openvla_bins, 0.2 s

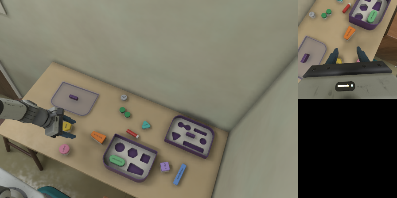R -327 128 1107, 51 37 77, 15 85 -51, 59. Base. Camera 1140, 9 -52 -85

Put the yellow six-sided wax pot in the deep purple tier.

95 113 138 129 117 106 137 128 128 128
